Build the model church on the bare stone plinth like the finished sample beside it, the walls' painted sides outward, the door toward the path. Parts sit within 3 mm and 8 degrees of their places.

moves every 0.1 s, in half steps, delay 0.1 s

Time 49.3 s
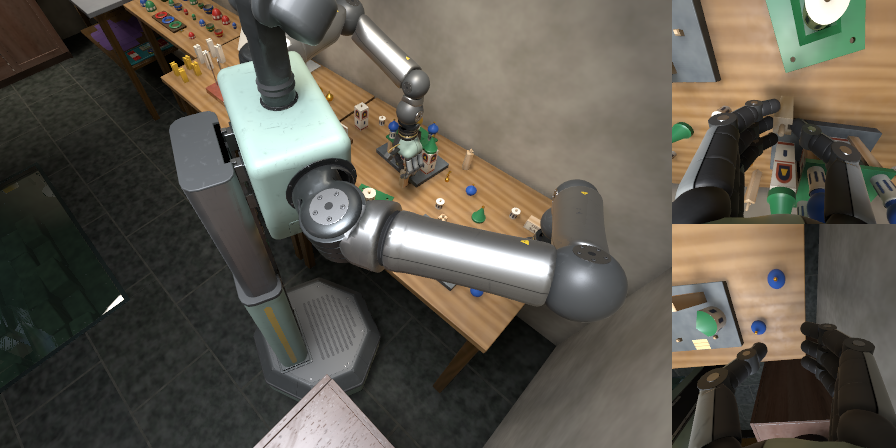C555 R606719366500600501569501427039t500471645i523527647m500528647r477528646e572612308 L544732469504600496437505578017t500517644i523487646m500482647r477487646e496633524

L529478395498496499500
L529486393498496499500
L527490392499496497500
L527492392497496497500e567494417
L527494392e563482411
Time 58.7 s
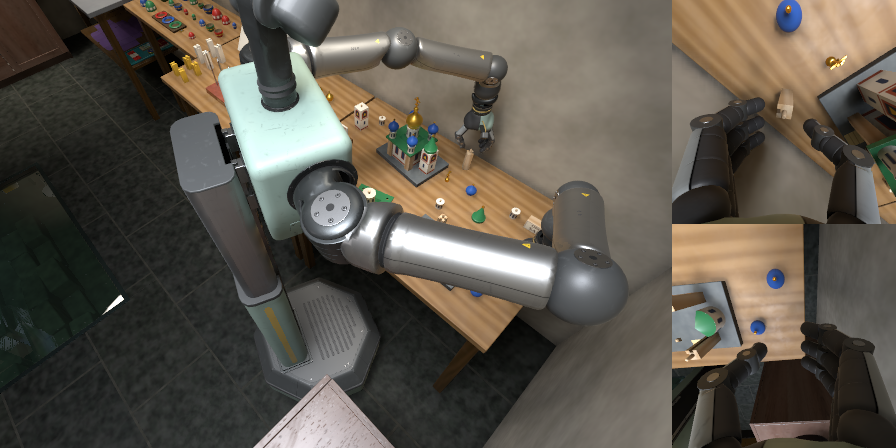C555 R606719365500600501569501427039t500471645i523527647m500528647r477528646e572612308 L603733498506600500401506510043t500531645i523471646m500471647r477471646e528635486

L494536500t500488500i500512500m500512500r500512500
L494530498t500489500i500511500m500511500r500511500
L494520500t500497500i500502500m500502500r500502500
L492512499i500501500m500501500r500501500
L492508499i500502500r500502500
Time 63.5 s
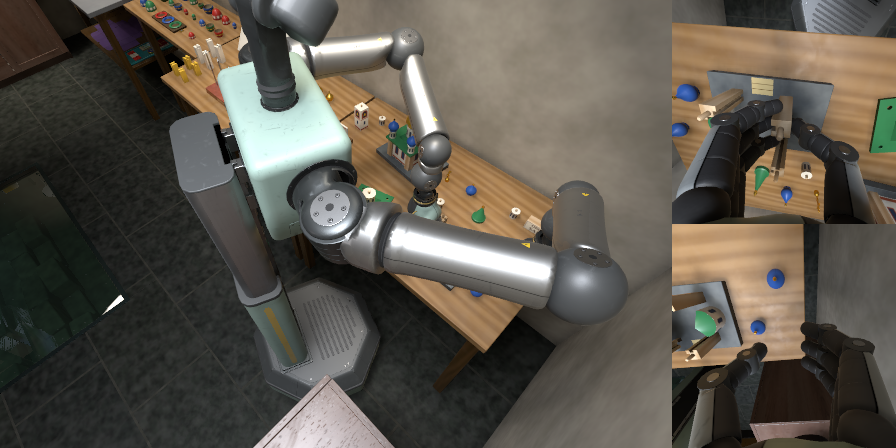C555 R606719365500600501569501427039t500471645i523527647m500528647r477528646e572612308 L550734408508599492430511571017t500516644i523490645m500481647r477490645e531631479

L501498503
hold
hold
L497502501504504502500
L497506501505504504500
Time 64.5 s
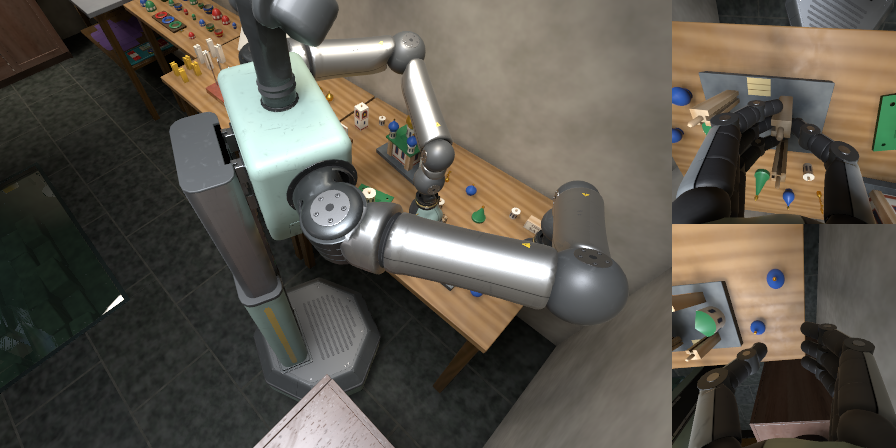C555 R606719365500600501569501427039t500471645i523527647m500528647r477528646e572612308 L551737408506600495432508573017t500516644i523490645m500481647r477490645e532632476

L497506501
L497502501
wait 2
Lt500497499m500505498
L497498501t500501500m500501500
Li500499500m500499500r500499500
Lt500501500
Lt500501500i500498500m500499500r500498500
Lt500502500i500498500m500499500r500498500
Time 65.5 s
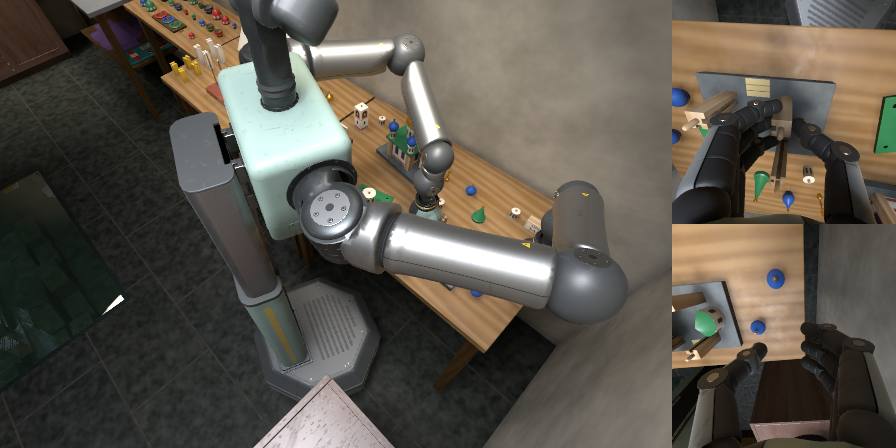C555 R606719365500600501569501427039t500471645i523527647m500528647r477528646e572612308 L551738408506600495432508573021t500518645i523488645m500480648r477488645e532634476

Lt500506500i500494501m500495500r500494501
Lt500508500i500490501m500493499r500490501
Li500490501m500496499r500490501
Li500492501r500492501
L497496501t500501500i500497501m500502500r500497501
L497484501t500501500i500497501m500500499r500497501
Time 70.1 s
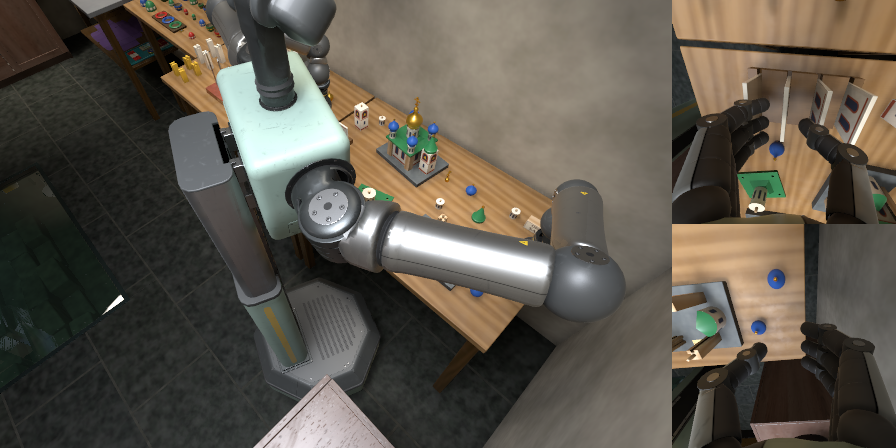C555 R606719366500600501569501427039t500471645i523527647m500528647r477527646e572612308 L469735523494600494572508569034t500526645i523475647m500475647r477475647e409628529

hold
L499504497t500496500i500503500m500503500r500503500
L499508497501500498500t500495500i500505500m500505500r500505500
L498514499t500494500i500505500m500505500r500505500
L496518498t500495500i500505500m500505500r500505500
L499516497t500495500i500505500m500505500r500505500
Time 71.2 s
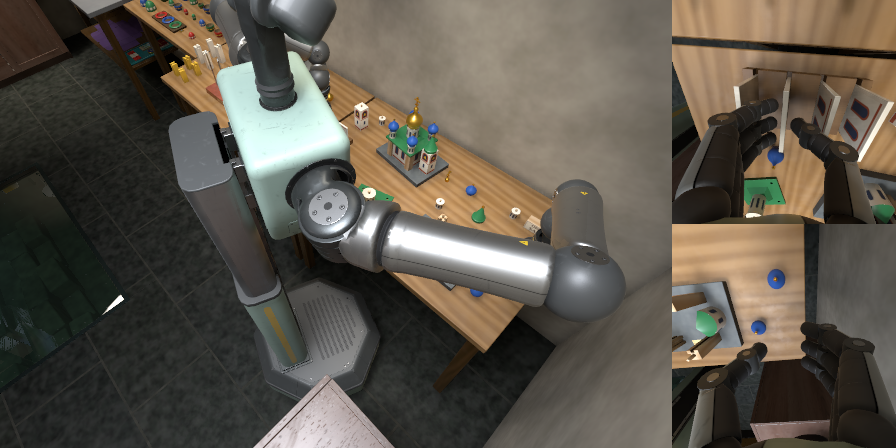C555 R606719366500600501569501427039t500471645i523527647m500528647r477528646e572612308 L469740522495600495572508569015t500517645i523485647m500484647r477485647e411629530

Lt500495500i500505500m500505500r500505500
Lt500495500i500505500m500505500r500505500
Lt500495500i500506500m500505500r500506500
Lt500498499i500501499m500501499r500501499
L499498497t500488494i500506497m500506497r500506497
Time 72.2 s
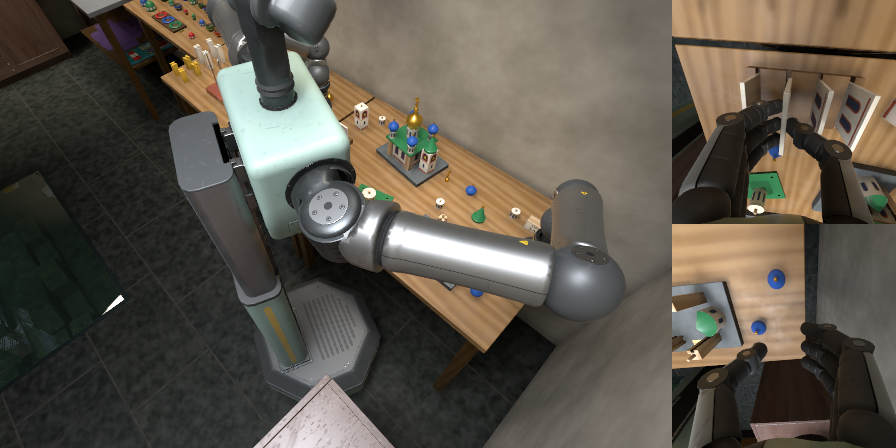C555 R606719366500600501569501427039t500471645i523527647m500528647r477528646e572612308 L470736523495600495572507569000t500509644i523492646m500492646r477492646e409628529

L552428448
L568442435
L576456427
L577468424
Re501502503 L578476422e632482527
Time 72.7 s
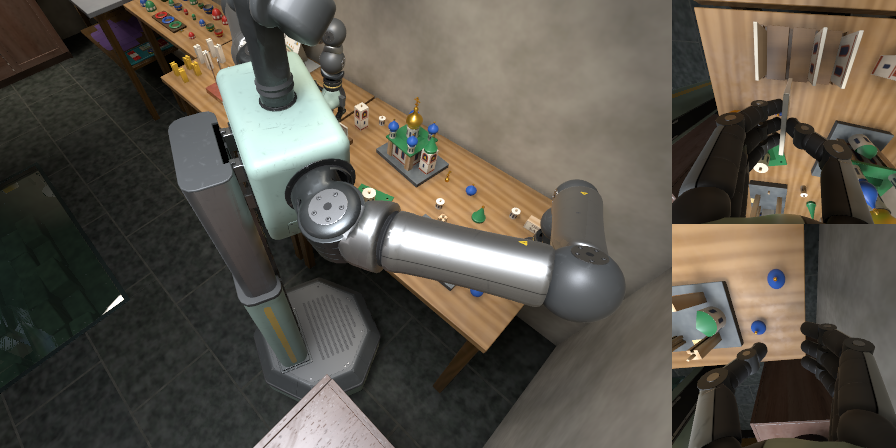C555 R606719366500600501569501427039t500471645i523527647m500528647r477528646e572612308 L483717511495600495572507569000t500509644i523492646m500492646r477492646e423626535

L579482420e639474515
L579484418497500501500e646462502
L575488419e644450488
L574488416e640454476
L568488414e633470462
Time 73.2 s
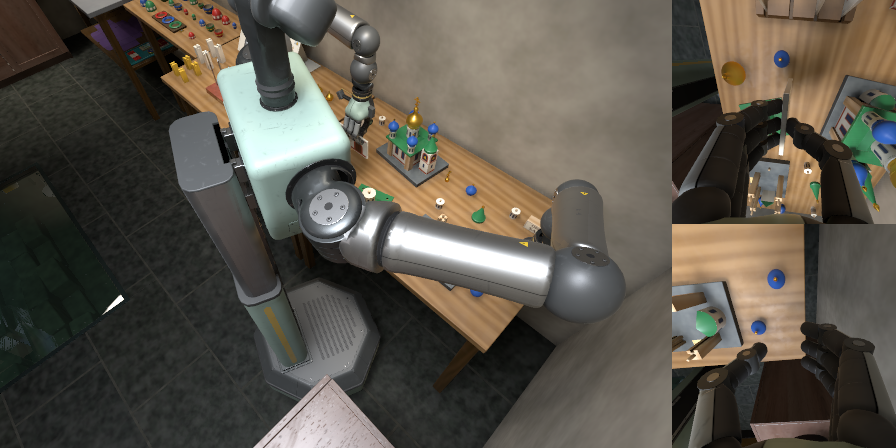C555 R606719366500600501569501427039t500471645i523527647m500528647r477528646e572613308 L507712488494600494572508569000t500509644i523492646m500492646r477492646e460618538

L566488408
L561488406e618474445
L559488405e612464434
L557488405e607476425
L551490402e593490426
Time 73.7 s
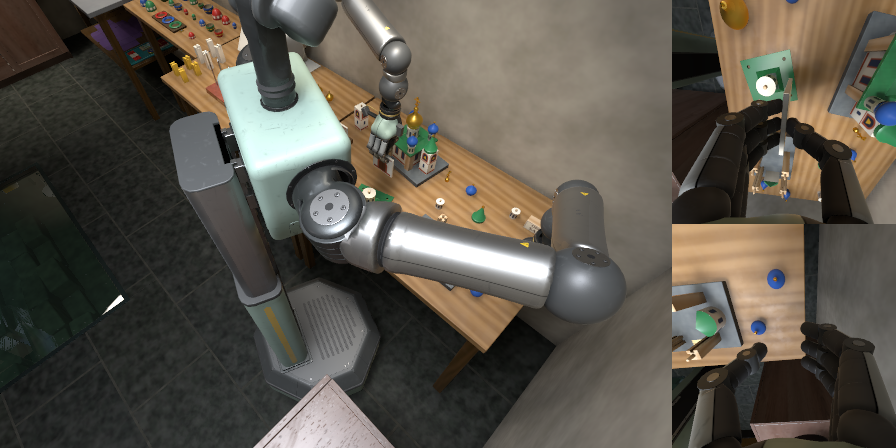C555 R606719366500600501569501427039t500471645i523527647m500528647r477528646e572613308 L526709463494600494572508569000t500509644i523492646m500492646r477492646e494609524

L550490400
L548488401
L546488400
L542488398
L542488398e557498405
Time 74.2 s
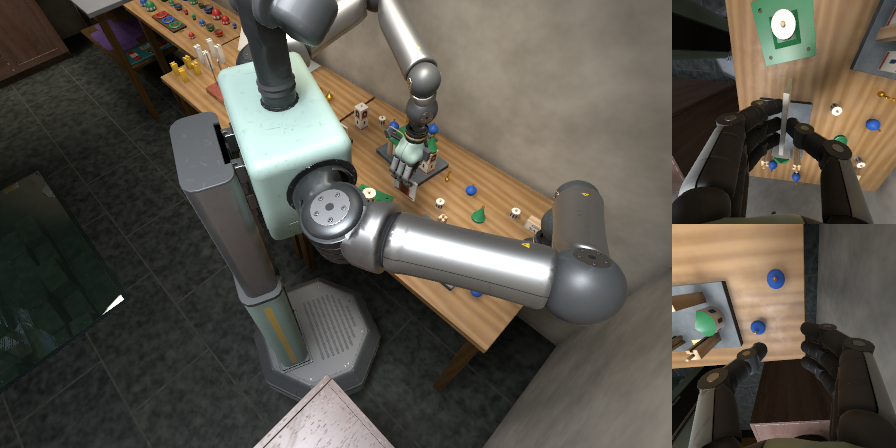C555 R606719365500600501569501427039t500471645i523527647m500528647r477528646e572613308 L540706436494600494572508569000t500509644i523492646m500492646r477492646e517608503

L540488398e549498408
L539490397498498499500e543500403
L536494398
L533506410500500500500
L529520421
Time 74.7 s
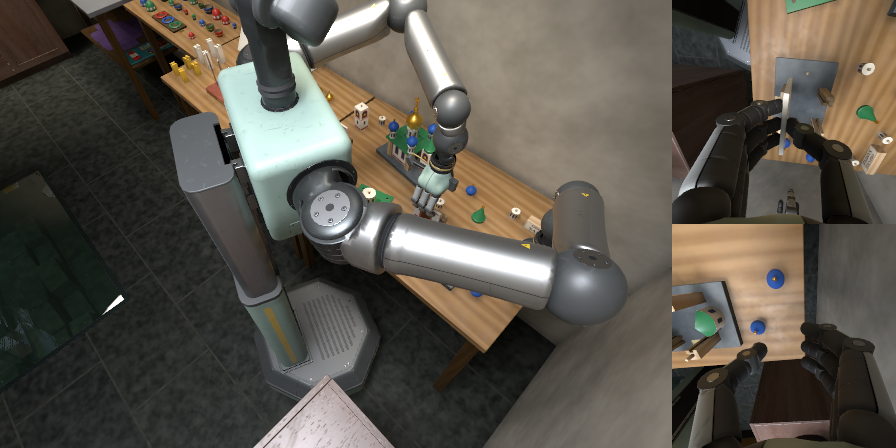C555 R606719365500600501569501427039t500471645i523527647m500528647r477528646e572613308 L552704408494600494571509570000t500509644i523492646m500492646r477492646e531607477

L518526451
L506526481
L499520497
L497512501
hold
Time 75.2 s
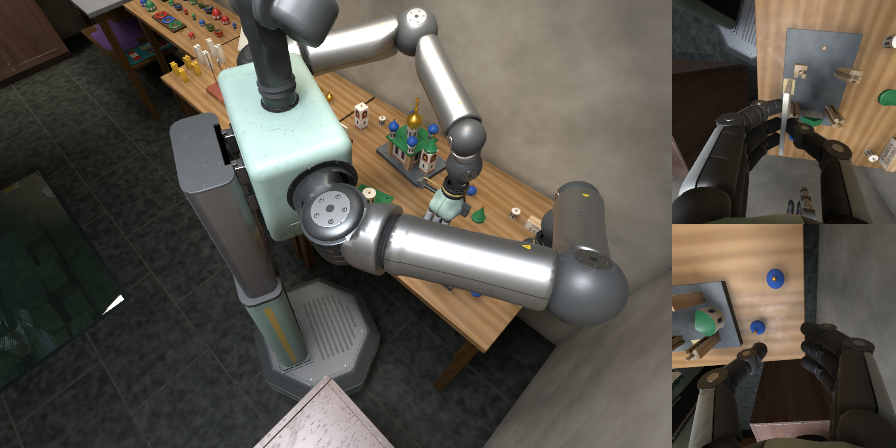C555 R606719365500600501569501427039t500471645i523527647m500528647r477527646e572613308 L557710396493600494571509569000t500509644i523492646m500492646r477492646e534612464

L497500501
hold
hold
hold
Lt500473484i500516492r500517492
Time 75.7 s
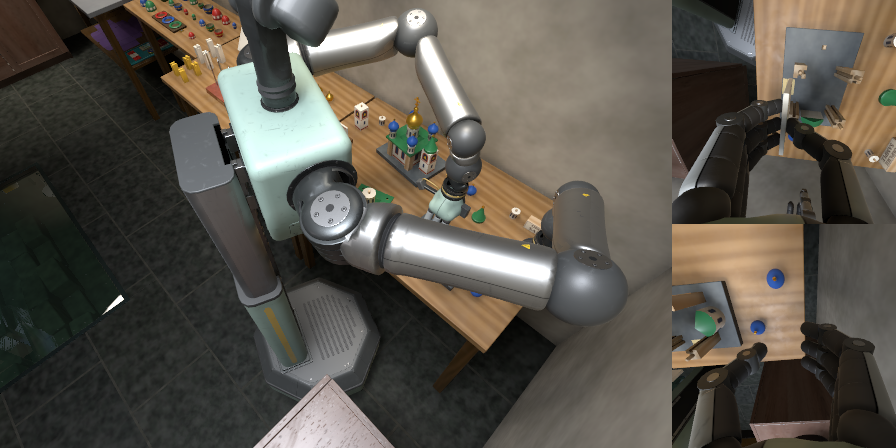C555 R606719365500600501569501427039t500471645i523527647m500528647r477528646e572613308 L557711396494600494572509569000t500509644i523492646m500492646r477492646e534613464

hold
L495498502
L494498504
hold
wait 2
L503502508
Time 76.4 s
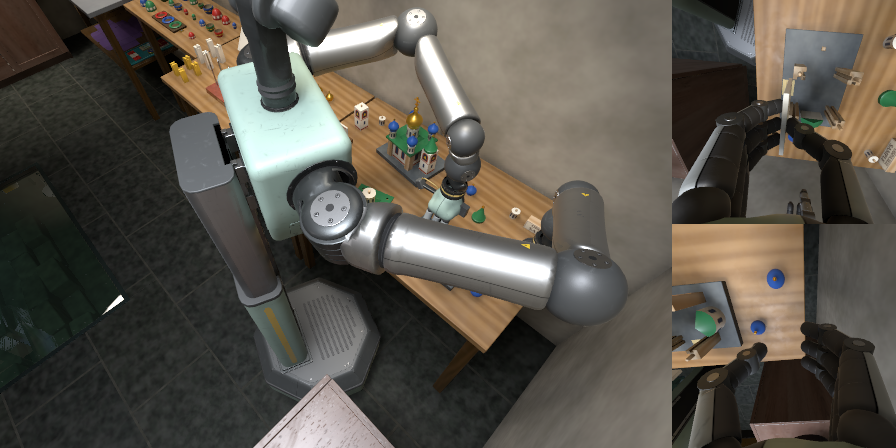C555 R606719365500600501569501427039t500471645i523527647m500528647r477528646e572613308 L557711397494600494572509569000t500509644i523492646m500492646r477492646e534613464

L510504513497500501500
L512504514
L509504510
L502508505
L497512501
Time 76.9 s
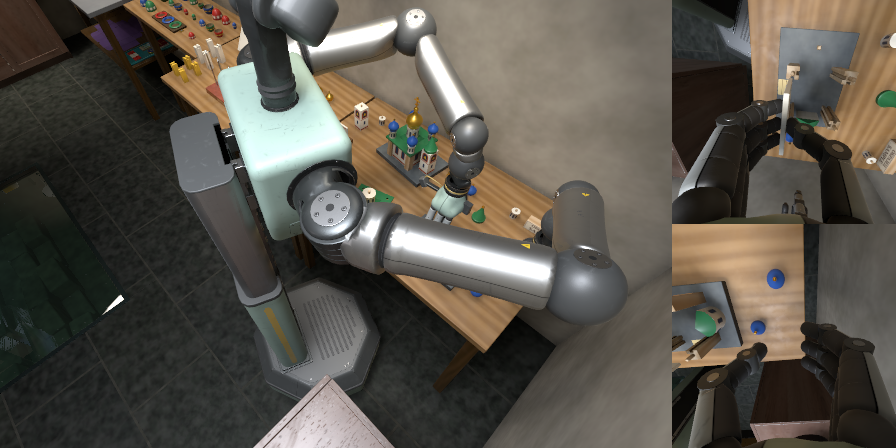C555 R606719365500600501569501427039t500471645i523527647m500528647r477528646e572613308 L559712399493600493571510569000t500509644i523492646m500492646r477492646e534614466

L497514501
L497514501
L497512501
L497508501
hold
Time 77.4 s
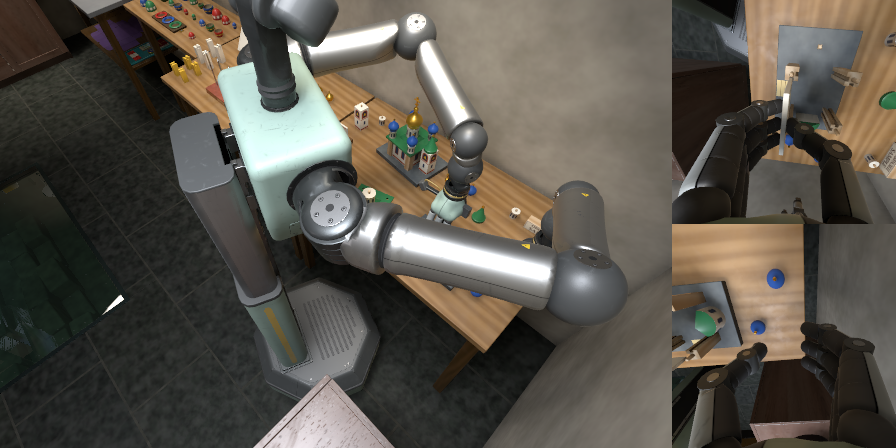C555 R606719365500600501569501427039t500471645i523527647m500528647r477528646e572613308 L560716399493600493572510569000t500509644i523492646m500492646r477492646e535616465

hold
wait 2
L498500504
L498504504
L497510501
L497510501
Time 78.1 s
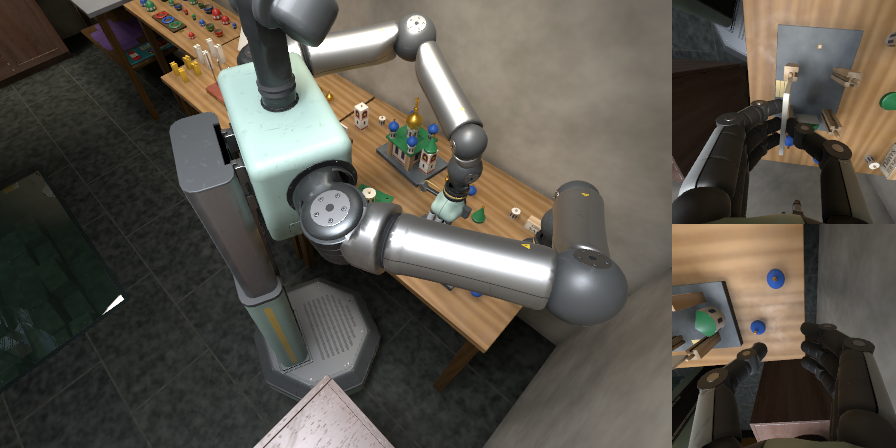C555 R606719365500600501569501427039t500471645i523527647m500528647r477528646e572613308 L560717399493600493571510569000t500509644i523492646m500492646r477492646e535617465

L497506501
L497502501
L496500500
hold
hold
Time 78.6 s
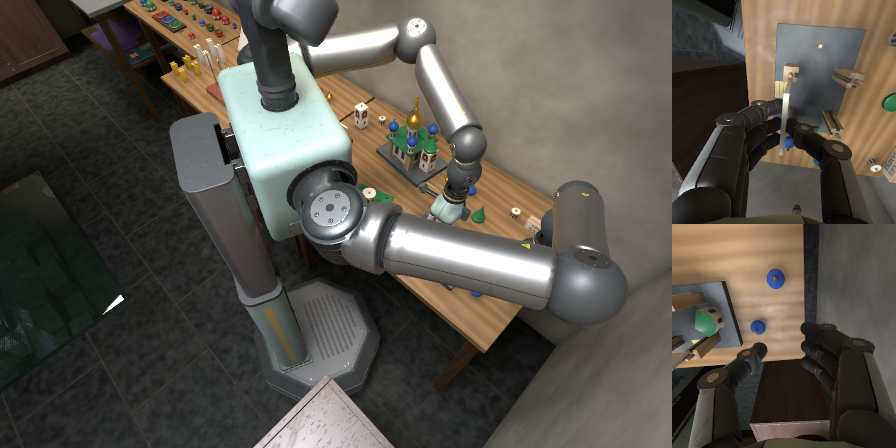C555 R606719365500600501569501427039t500471645i523527647m500528647r477528646e572613308 L560719399493600493572510569000t500509644i523492646m500492646r477492646e535618465

hold
L497504501
L497510501
L497516501
L497524501
L497536501
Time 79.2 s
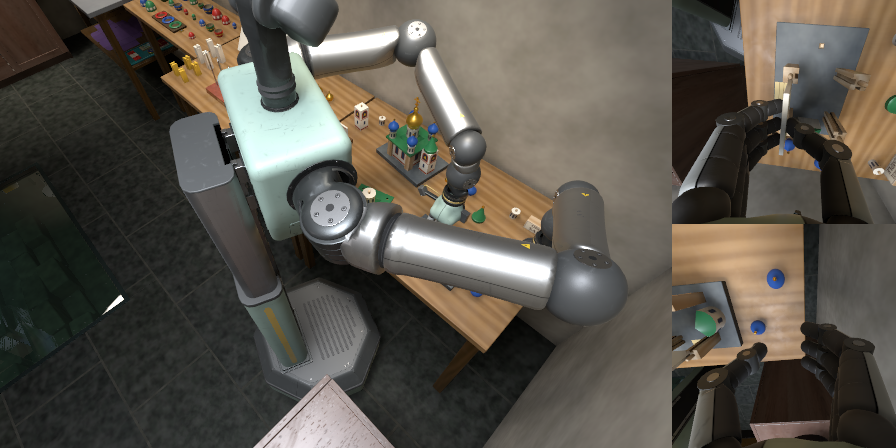C555 R606719365500600501569501427039t500471645i523527647m500528647r477528646e572613308 L560722399493599493572510569000t500509644i523492646m500492646r477492646e535619465

L497546501e505526489
L496550500e502526486
L497546501
L497536501
L497522501
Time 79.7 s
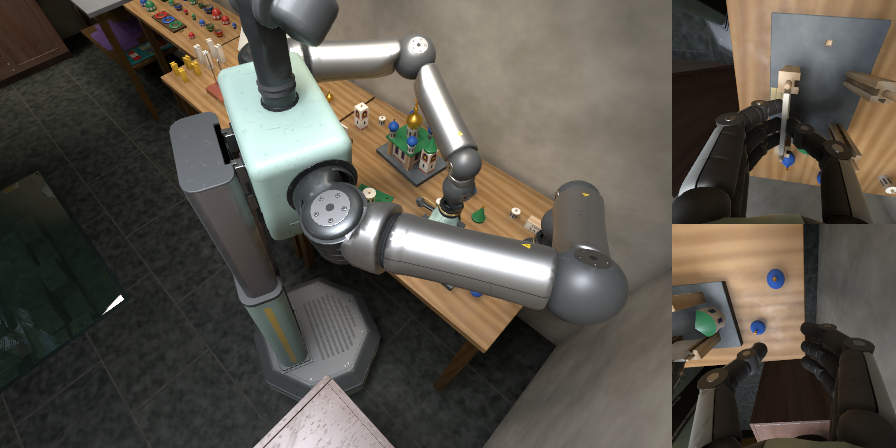C555 R606719365500600501569501427039t500471645i523527647m500528647r477527646e572612308 L560735399493600493572510569000t500509644i523492646m500492646r477492646e535626462

L496512500
L497506501t500474485i500517492
hold
hold
Lt500480489i500513494m500512495r500513494
L497498501t500493497i500504498m500504498r500505498
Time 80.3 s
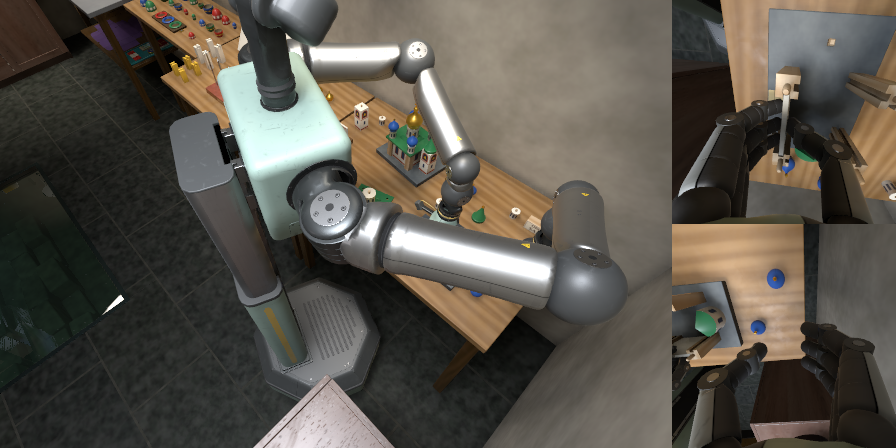C555 R606719365500600501569501427039t500471645i523527647m500528647r477527646e572612308 L560738399493600493572510569000t500509644i523492646m500492646r477492646e535629462

Lt500501500i500499500m500499500r500499500
hold
Li500499500m500499500r500499500
Lt500500499m500499500r500499500
Lt500503500i500497500m500497500r500497500
Lt500507500i500493500m500493500r500493500
Lt500509500i500493500m500494500
Lt500505500i500495500
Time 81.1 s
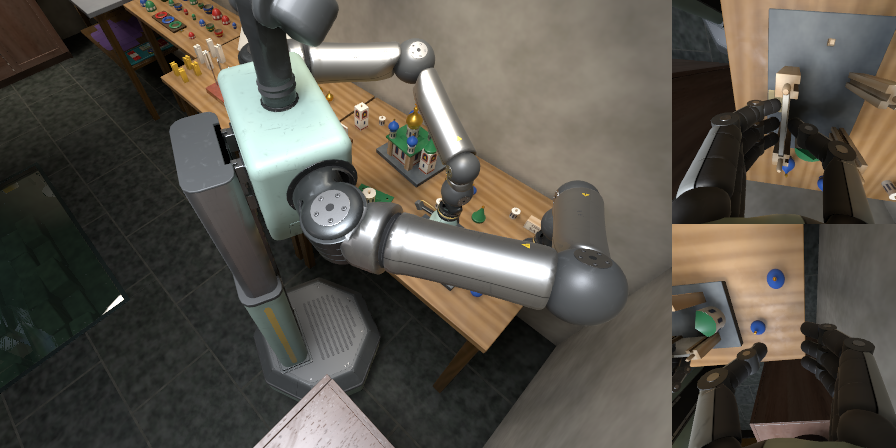C555 R606719365500600501569501427039t500471645i523527647m500528647r477528646e572613308 L560738399493600493572510569011t500515644i523486647m500486646r477486647e535629462

L497496501t500502500i500499500m500499500r500499500
L497484501t500503500i500497500m500497500r500497500
L494468504t500506500i500494500m500493500r500494500
L482454518t500508500i500492500m500492500r500492500
L464450539
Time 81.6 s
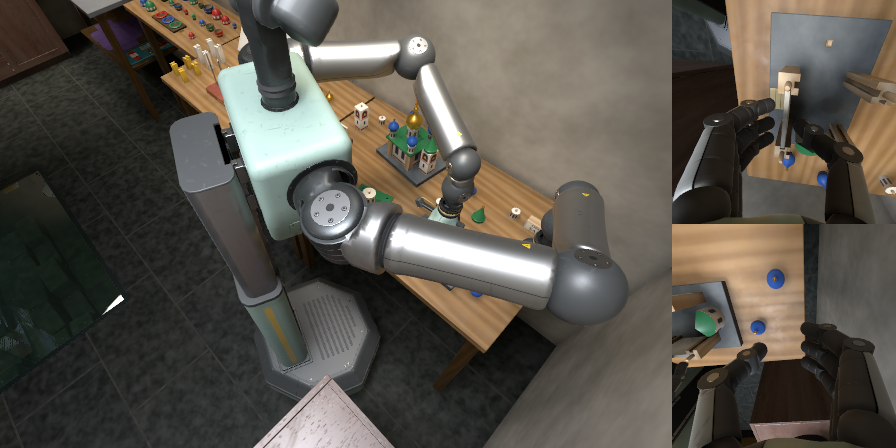C555 R606719365500600501569501427039t500471645i523527647m500528647r477528646e572612308 L560734399493600493572510569021t500520644i523481647m500482646r477481647e535627463

L448460563502500501500
L433478578
L425490586501500503500m500499500e473484586
L425496588503500503500
L425498588
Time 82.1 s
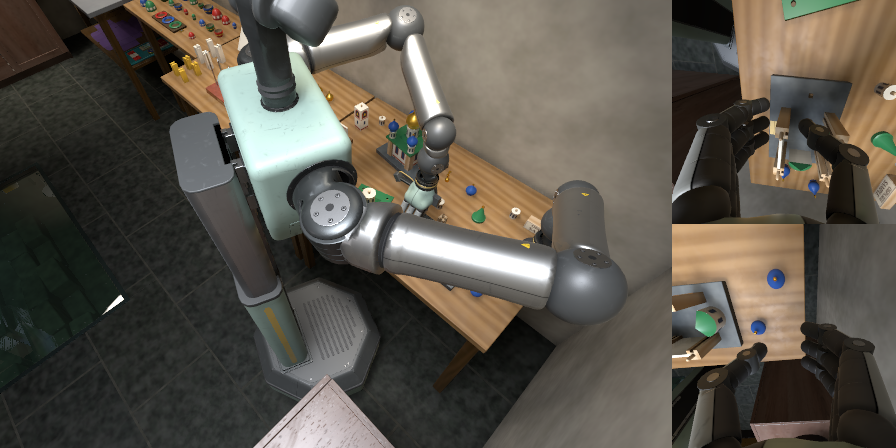C555 R606719365500600501569501427039t500471645i523527647m500528647r477528646e572613308 L545726416493600494571510569034t500526644i523475647m500475647r477475647e530620482

L425500586503500503500
L425500586503500503500
L425500586503500503500e451490571
L425498588504500502500e445488570
L426498589504502502500e438492572
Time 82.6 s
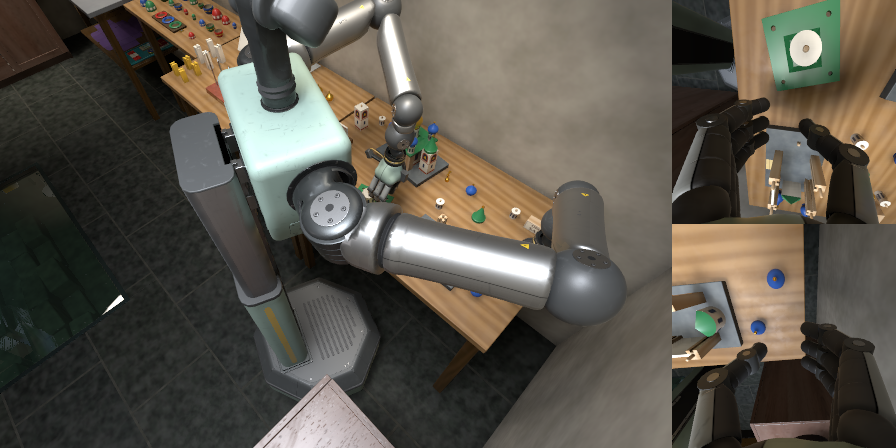C555 R606719365500600501569501427039t500471645i523527647m500528647r477528646e572613308 L523726441490599497571509570034t500527644i523475647m500475647r477475647e518618504

L425500588503502503500e432492569
L425500586503500503500e424492568
L426498584504500502500e407514574
L426500584504500502500e391524574
L427500587504500502500e382512566
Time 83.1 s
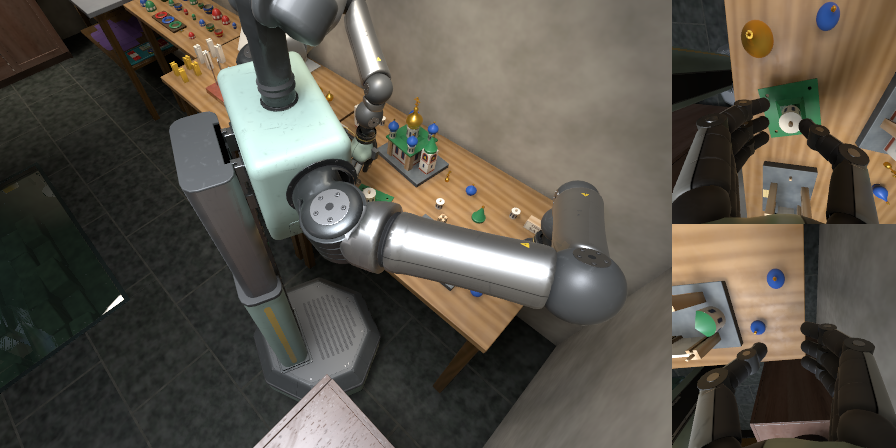C555 R606719365500600501569501427039t500471645i523527647m500528647r477528646e572613308 L505726462489599499571509569034t500527644i523475647m500475647r477475647e497617524

L426500589506500502500e375504556
L426498584
L428498585503500503500
L428500585503500503500
L429500583504500502500
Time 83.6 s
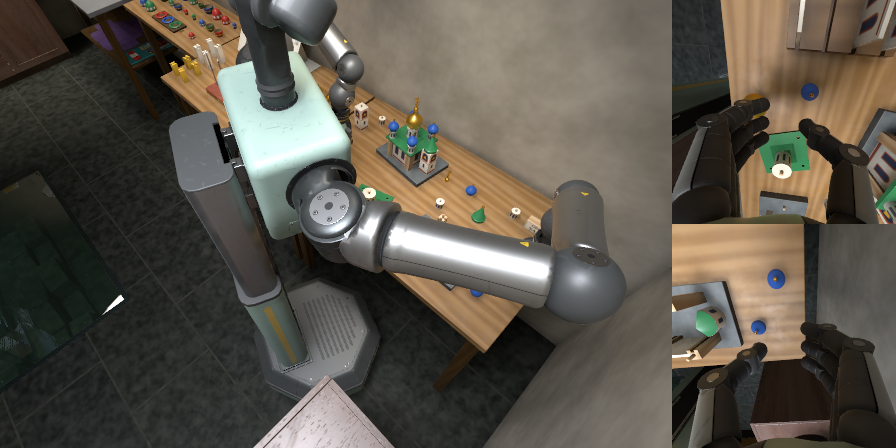C555 R606719366500600501569501427039t500471645i523527647m500528647r477528646e572613308 L485726486487599501571508570034t500527644i523475647m500475647r477475647e459621538

L426502584504500502500
L429504581504500502500
L434514574e379524463
L443526565504500502500e421498471
L462530545e467486486
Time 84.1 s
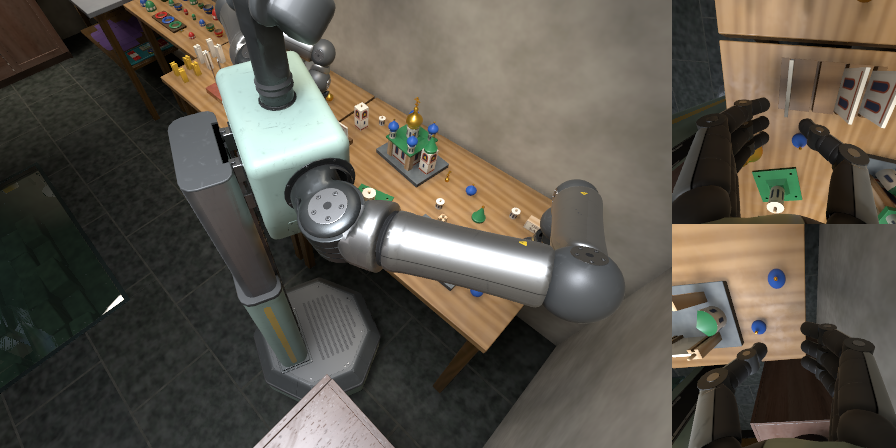C555 R605719366500600501569501427039t500471645i523527647m500528647r477528646e572613308 L464729510485599503571508570034t500527644i523475647m500475647r477475647e415629532

L483526519
L496520505
L498512499
L497506497
hold
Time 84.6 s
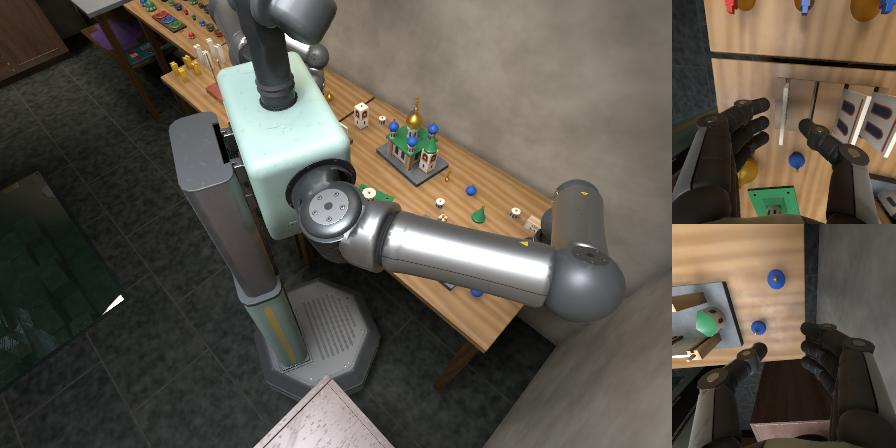C555 R606719366500600501569501427039t500471645i523527647m500528647r477528646e572613308 L461734514485599504571508570034t500527644i523475647m500475647r477475647e411628530

hold
hold
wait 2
L502498496
hold
L500498496
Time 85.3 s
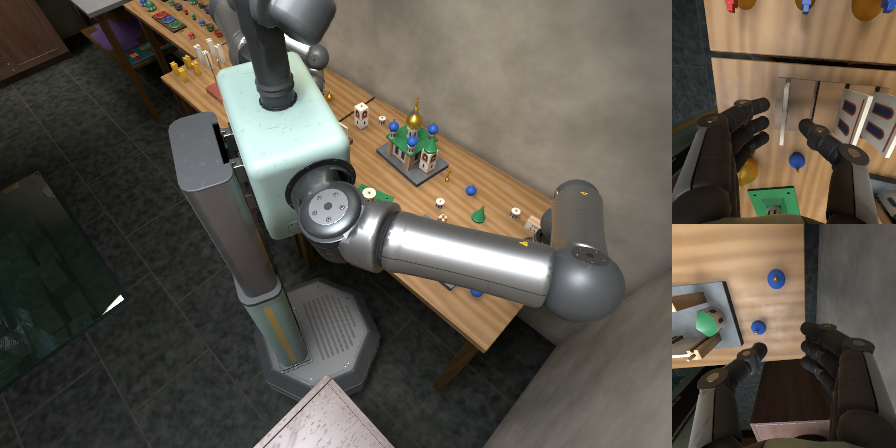C555 R606719366500600501569501427039t500471645i523527647m500528647r477528646e572613308 L461735514485599504571508570034t500527644i523475647m500475647r477475647e411628530

hold
hold
hold
L498504499t500498500i500504500m500503500r500504500
L498508499t500496500i500505500m500505500r500505500
L498514499i500505500r500505500
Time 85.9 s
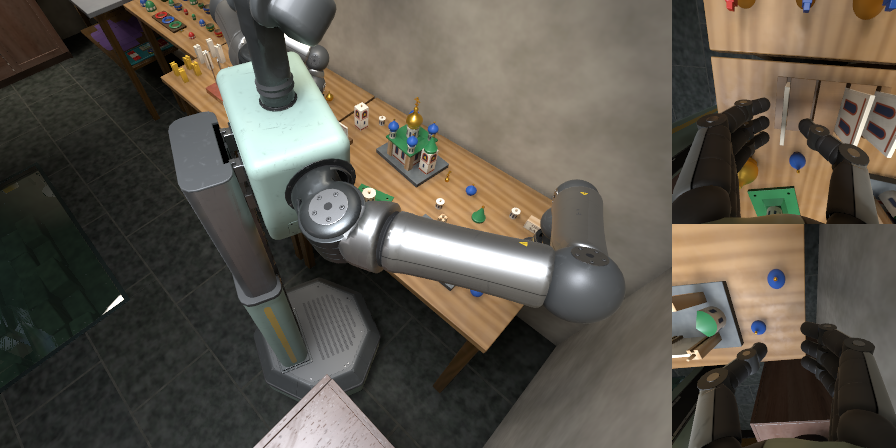C555 R606719366500600501569501427039t500471645i523527647m500528647r477528646e572613308 L461735514485599504571508570033t500526644i523477647m500476647r477477647e412628530

L498518499t500496500i500505500m500505500r500505500
L499516497t500496501i500505500m500505500r500505500
L497512497t500496501i500505500m500505500r500505500
L499508497t500496500i500505500m500505500r500505500
L498506499t500495500i500505500m500505500r500505500
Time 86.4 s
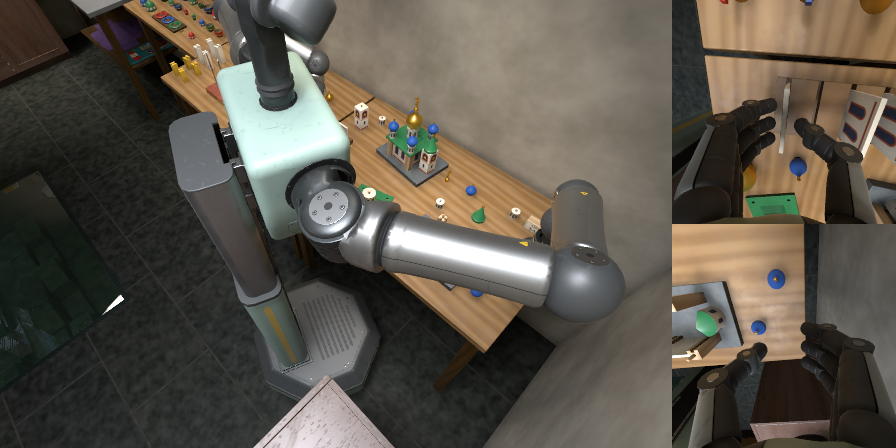C555 R606719366500600501569501427039t500471645i523527647m500528647r477528646e572613308 L460740513485599504571508570020t500521645i523484647m500483647r477484647e414628531

L498504499t500494500i500505500m500505500r500505500
L498504499i500505500m500505500r500506500
Lt500495500i500505500m500505500r500506500
Lt500495500i500505500m500505500r500506500
Lt500495500i500505500m500505500r500506500
